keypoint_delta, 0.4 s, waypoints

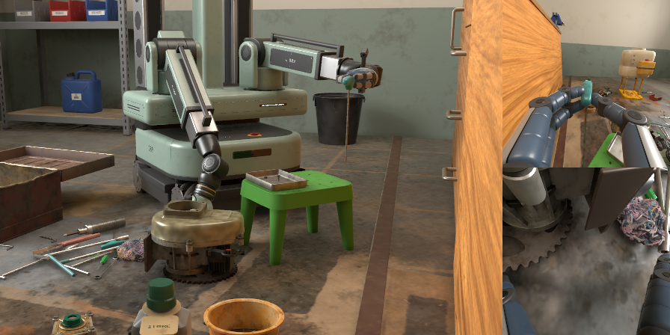R -190 570 1613, -36 83 -42, -89 -18 42, 126, tips 0 -110 119, 12 101 131, -12 100 132. L 269 117 1644, -38 0 -93, -93 0 38, 5, tips 0 13 145, 12 -10 145, -12 -8 146. Camera 585, 0 21 98, 100 0 0

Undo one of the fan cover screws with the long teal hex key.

R500486495504496497501499491t500499498i500501499m500504496 L500500500505500498496500502t500483492i500517491m500515492
